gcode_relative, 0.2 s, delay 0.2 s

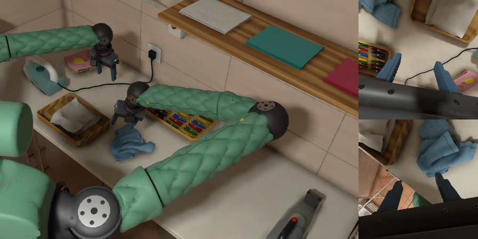R 682 -211 185, 18 32 -93, 17 -94 -29, 65. L 903 -108 249, 12 -4 -99, 47 88 2, 65. Base. Camera -510 -412 1340, 73 -1 -68, 6 -99 8

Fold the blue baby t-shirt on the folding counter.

T1 G91 G1 X-6.9 Y-2.2 Z-14.8 A-5.4 B2.7 C3.1 S64.7
T2 G91 G1 X-14.1 Y-20.5 Z-7.7 A0.9 B1.6 C-1.7 S65.4
